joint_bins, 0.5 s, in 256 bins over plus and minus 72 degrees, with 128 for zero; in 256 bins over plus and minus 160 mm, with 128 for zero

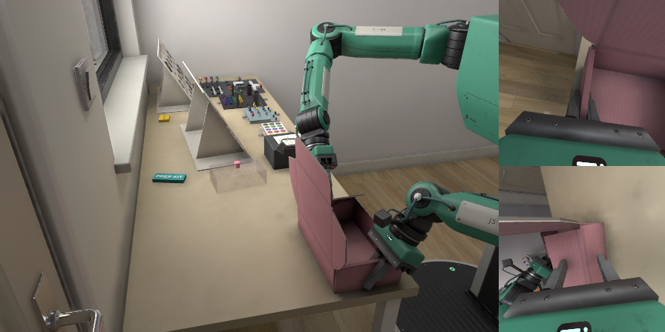R joints 91 34 -114 100 116 -24 46, 588 -1 82, 9 72 -69, 2 -69 -72, 59. L joints 67 52 -91 118 36 -70 76, 580 228 21, 54 1 -84, 0 -100 -1, 9. Torso joints 592. Base. Camera 930 758 625, -17 -86 -48, -98 21 -3

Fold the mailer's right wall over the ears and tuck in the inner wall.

150 105 106 133 75 120 199 127 128 128 128 128 128 128 128 0 128 128 128 128
